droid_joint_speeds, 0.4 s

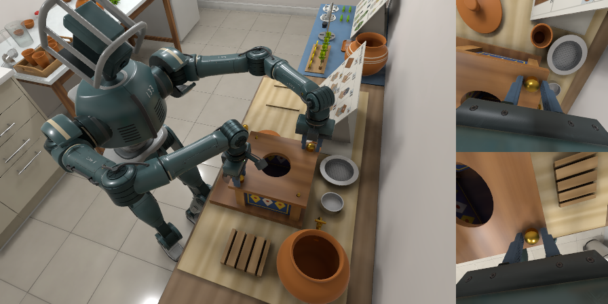R joints 101 0 -95 73 -79 89 -125, 468 71 190, 1 1 -100, 30 -96 0, 36. L joints 95 40 -89 62 -89 96 132, 583 314 191, 0 0 -100, 94 34 0, 36. Torso joints 387. Base. Camera 823 -297 955, -46 43 -78, 76 64 -9

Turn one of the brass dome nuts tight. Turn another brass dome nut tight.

[0.04, 0.00, -0.06, 0.00, 0.06, -0.04, 1.51, 1.00, -0.02, 0.00, 0.03, 0.01, -0.02, 0.01, -1.51, 1.00, 0.000, 0.000, 0.000, 0.000]
